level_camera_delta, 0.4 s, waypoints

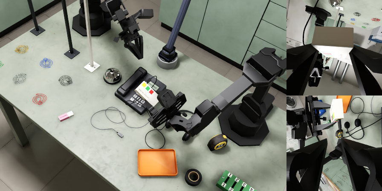R 40 797 795, 50 64 -59, -25 76 61, 23. L 86 894 684, -57 26 78, -74 26 -63, 46. Camera 1125, 5 79 61, 100 -6 0

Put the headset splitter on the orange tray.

R500500500500500500499 L493549445468540510495
